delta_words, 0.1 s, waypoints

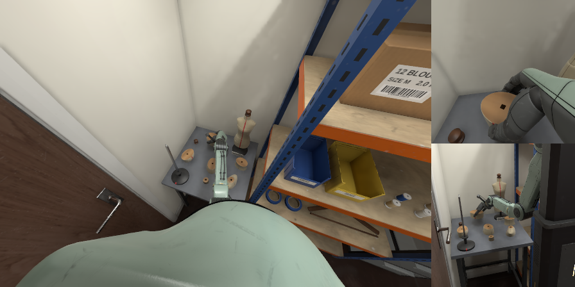R -21 822 680, -51 75 43, 64 0 77, 76, tips 20 10 149, 27 105 150, 5 104 150, -16 100 145. Base. Head 21 52. Camera 915, 0 79 61, 100 0 0

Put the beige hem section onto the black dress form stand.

R up 27 tipaway 0 close 15t502528497i500482499m500489499r500499500 B500500500 E498500
